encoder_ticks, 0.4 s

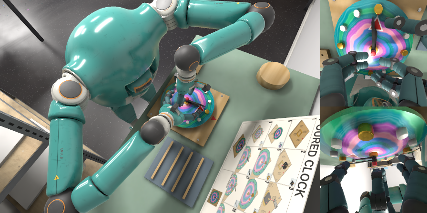R joints 94 67 -65 134 -80 37 78, 337 38 927, -13 80 -59, -99 -11 7, 112, tips 0 -65 146, 12 64 147, -12 64 146. L joints 114 51 -62 132 -76 96 31, 325 60 935, 0 1 -100, 23 -97 -1, 21, tips 0 19 129, 12 -18 130, -12 -18 130. Torso joints 387. Base. Camera 531 -219 1594, -35 25 -90, 74 67 -10
3118,2806,1308,3576,1140,2474,2934,112,0,-65,146,12,64,147,-12,64,146,3347,2630,1346,3549,1182,3145,2400,21,0,19,129,12,-18,130,-12,-18,130,387,0,0,2048

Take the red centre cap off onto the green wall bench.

3125,2806,1287,3576,1129,2468,2938,112,0,-65,145,12,64,146,-12,64,146,3331,2634,1339,3555,1167,3136,2401,21,0,20,129,12,-19,130,-12,-19,130,387,0,0,2048
